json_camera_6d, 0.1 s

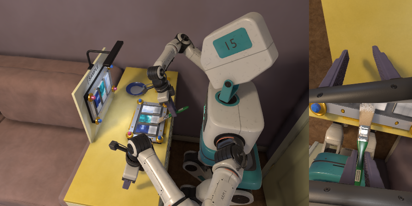R 102 50 1064, 38 71 60, 12 -68 73, 16. L -108 307 837, -23 67 70, 17 -68 71, 56. Base. Camera 884, 0 -72 -69
{"right": {"position": [0.102, 0.050, 1.064], "rotation": [-0.918, 0.207, 0.339, 0.116, -0.677, 0.727], "gripper": 0.016}, "left": {"position": [-0.108, 0.307, 0.837], "rotation": [-0.958, -0.282, -0.047, 0.166, -0.684, 0.711], "gripper": 0.056}, "base": [0.000, 0.000, 0.000]}

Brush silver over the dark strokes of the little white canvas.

{"right": {"position": [0.098, 0.036, 1.067], "rotation": [-0.914, 0.208, 0.349, 0.117, -0.689, 0.716], "gripper": 0.000}, "left": {"position": [-0.108, 0.307, 0.837], "rotation": [-0.958, -0.282, -0.047, 0.166, -0.684, 0.711], "gripper": 0.056}, "base": [0.000, 0.000, 0.000]}
